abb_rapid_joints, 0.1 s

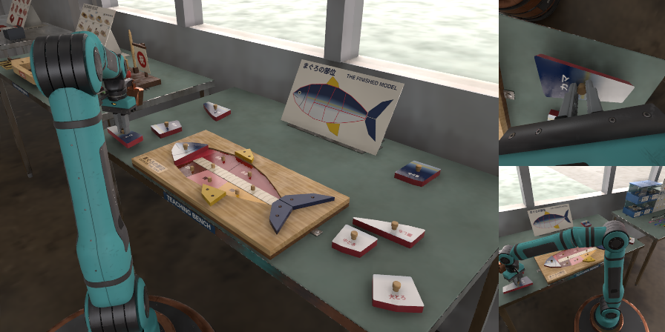R joints -43 3 108 0 69 30, 505 416 52, 0 0 -100, -23 97 0, 15. Base. Camera -371 -709 663, 72 49 -49, 55 -83 -3
MoveAbsJ [-43.2,3.0,107.9,0.0,68.7,30.0], vmax, fine, tool0;
g_MoveTo 15.0;
Set_base [0.0,0.0,0.0];

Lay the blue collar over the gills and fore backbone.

MoveAbsJ [-42.0,1.1,105.9,0.0,72.7,24.8], vmax, fine, tool0;
g_MoveTo 0.0;
Set_base [0.2,-0.1,0.0];
